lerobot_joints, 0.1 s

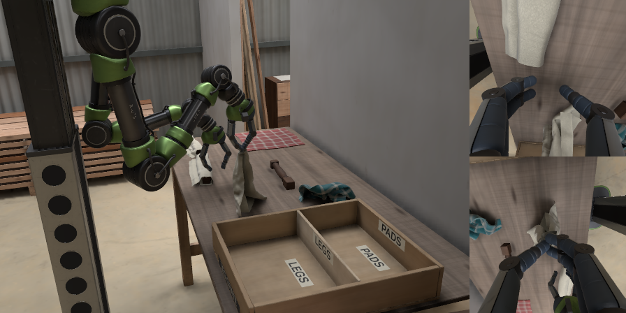R joints -28 3 132 -18 -98 -161, 442 -68 233, 0 0 -100, -100 0 0, 0, tips 0 -6 146, 12 5 147, -12 4 146. L joints -4 -20 125 5 -65 -172, 400 165 82, 0 -17 -99, 100 1 0, 36, tips 0 27 146, 12 -26 147, -12 -26 146. Torso joints 723. Base. Camera 103 -1332 685, 23 91 -35, 97 -26 -4
{"right_j1.pos": -27.8, "right_j2.pos": 2.9, "right_j3.pos": 131.9, "right_j4.pos": -17.7, "right_j5.pos": -97.7, "right_j6.pos": -160.5, "right_grip.pos": 0, "right_thumb_x.pos": 0.0, "right_thumb_y.pos": -5.8, "right_thumb_z.pos": 145.7, "right_index_x.pos": 11.5, "right_index_y.pos": 4.8, "right_index_z.pos": 147.0, "right_middle_x.pos": -11.5, "right_middle_y.pos": 4.2, "right_middle_z.pos": 146.3, "left_j1.pos": -4.3, "left_j2.pos": -19.7, "left_j3.pos": 124.9, "left_j4.pos": 4.8, "left_j5.pos": -64.6, "left_j6.pos": -172.2, "left_grip.pos": 28, "left_thumb_x.pos": 0.0, "left_thumb_y.pos": 27.1, "left_thumb_z.pos": 145.5, "left_index_x.pos": 11.5, "left_index_y.pos": -25.7, "left_index_z.pos": 146.9, "left_middle_x.pos": -11.5, "left_middle_y.pos": -26.2, "left_middle_z.pos": 146.4, "t1.pos": 723.2, "forward.pos": 0.0, "left.pos": 0.0, "turn_left.pos": 0.0}

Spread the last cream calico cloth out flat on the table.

{"right_j1.pos": -27.8, "right_j2.pos": 3.7, "right_j3.pos": 132.3, "right_j4.pos": -17.7, "right_j5.pos": -98.9, "right_j6.pos": -160.9, "right_grip.pos": 0, "right_thumb_x.pos": 0.0, "right_thumb_y.pos": 1.7, "right_thumb_z.pos": 142.0, "right_index_x.pos": 11.5, "right_index_y.pos": -1.5, "right_index_z.pos": 144.3, "right_middle_x.pos": -11.5, "right_middle_y.pos": -0.1, "right_middle_z.pos": 144.2, "left_j1.pos": -4.2, "left_j2.pos": -19.5, "left_j3.pos": 125.8, "left_j4.pos": 4.8, "left_j5.pos": -65.7, "left_j6.pos": -172.2, "left_grip.pos": 29, "left_thumb_x.pos": 0.0, "left_thumb_y.pos": 27.2, "left_thumb_z.pos": 145.5, "left_index_x.pos": 11.5, "left_index_y.pos": -25.8, "left_index_z.pos": 146.9, "left_middle_x.pos": -11.5, "left_middle_y.pos": -26.3, "left_middle_z.pos": 146.3, "t1.pos": 748.8, "forward.pos": 0.0, "left.pos": 0.0, "turn_left.pos": 0.0}
